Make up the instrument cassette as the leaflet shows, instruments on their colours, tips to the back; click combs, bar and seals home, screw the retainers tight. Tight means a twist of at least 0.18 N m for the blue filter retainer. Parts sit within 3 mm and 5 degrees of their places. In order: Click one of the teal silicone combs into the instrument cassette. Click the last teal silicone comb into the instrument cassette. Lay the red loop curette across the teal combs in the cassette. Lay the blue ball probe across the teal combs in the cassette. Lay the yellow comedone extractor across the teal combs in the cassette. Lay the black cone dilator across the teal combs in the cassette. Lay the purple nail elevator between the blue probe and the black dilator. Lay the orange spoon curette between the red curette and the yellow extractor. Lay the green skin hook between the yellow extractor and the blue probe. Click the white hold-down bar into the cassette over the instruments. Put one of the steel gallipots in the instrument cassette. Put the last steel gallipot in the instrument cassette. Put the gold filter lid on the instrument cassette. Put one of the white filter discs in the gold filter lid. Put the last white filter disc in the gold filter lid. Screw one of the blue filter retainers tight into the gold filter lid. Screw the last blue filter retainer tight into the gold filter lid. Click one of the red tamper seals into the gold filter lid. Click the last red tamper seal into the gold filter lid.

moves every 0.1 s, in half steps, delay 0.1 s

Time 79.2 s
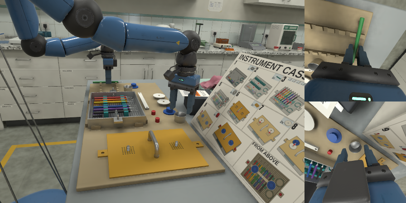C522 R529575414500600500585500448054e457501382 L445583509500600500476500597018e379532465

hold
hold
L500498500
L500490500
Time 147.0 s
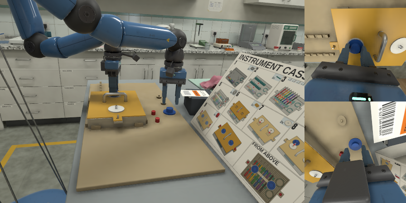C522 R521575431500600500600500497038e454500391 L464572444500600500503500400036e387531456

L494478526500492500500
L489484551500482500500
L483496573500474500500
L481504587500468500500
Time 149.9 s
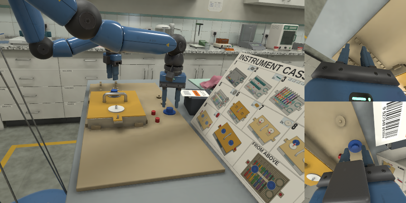C522 R521579431500600500600500497038e454503391 L451578511500600500575500434036e384535469

R498518500
R500524500
R500516500
hold
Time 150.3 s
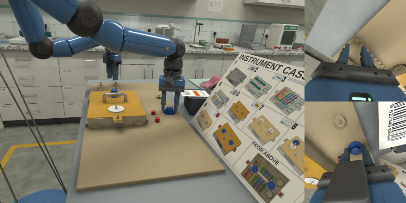C522 R521583431500600500600500497038e455502392 L450578511500600500575500434036e384535469

hold
R500500498502500500462
hold
R500500500
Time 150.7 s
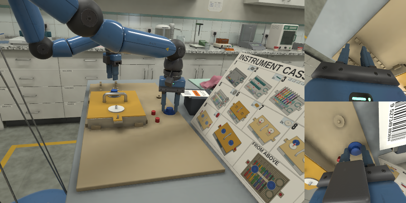C522 R521583431500600500600500497038e455502391 L450578511500600500575500434036e384535469

hold
hold
hold
R500498500
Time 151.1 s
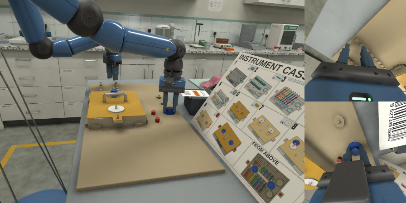C522 R521584431500600500600500497027e455502391 L451578511500600500575500434036e384535469

R500490500
R500484500
hold
hold
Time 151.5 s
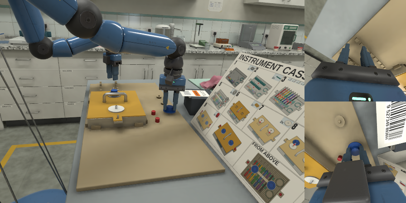C522 R521582431500600501600500497027e455503391 L450578511500600500575500434036e384535469

hold
R500498500
hold
R498490500e502488502 L500492500e500492500
R498480498e502478502 L500482500e500480500
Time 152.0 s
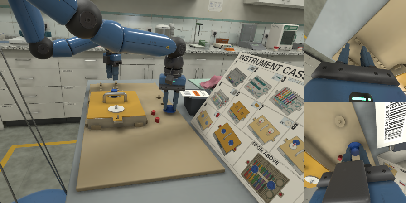C522 R521581431500600501600500497027e455503391 L450578511500600500575500434036e384535469

R500478500e502476502 L498478500e500478500
R498486500e502486502 L498486498e500488500
Re500498500
R500500500
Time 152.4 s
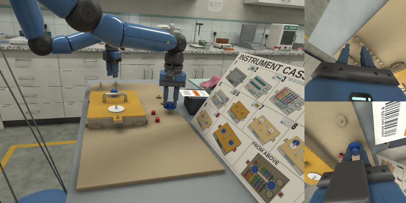C522 R521578431500600500600500497027e455499391 L450574511500600500575500434036e384531469

hold
hold
R490490495500494500500
R475484488500488500500
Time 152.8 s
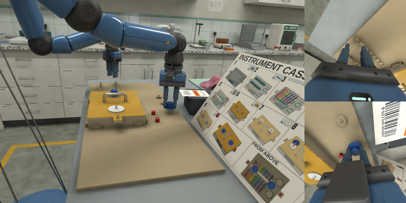C522 R521578431500600500600500497027e455499391 L451574511500600500575500434036e384531468

R455480479500480500500
R440476474498472500500 L498498500
R428480469498466502500
R424484467500464502500
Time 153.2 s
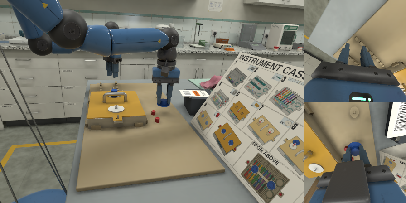C522 R513573428501600500599499512027e444511385 L450574511500600500575500434036e384531469

R424486465500464502500
R424486465500464502500
R422486467498464502500
R422486467498464500500
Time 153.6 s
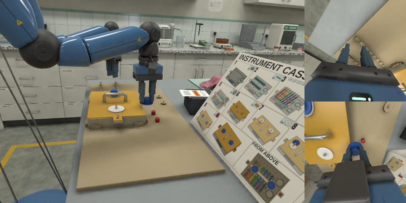C522 R496570420500600501592500538027e430522377 L450574511500600500575500434036e384531469

R426490467500464500500
R430494470500466502500
R441500474500472502500
R453504479500478502500
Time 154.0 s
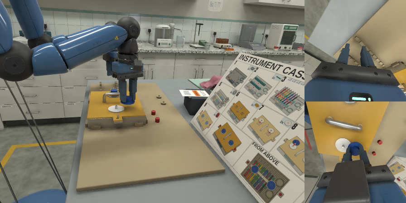C522 R480567414500600500579499561027e416529369 L450574511500600500575500434036e384531469

R467506486500484500500
R480504493500486500500
R492502496498454500500
R498500498500416500500
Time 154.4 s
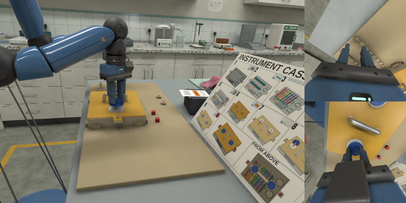C522 R472568410500600500570500572027e410531365 L450574511500600500575500434036e384531469

R500500500500398500500
R500500500500394500500
R500500500500394500500
R500500500500400500500
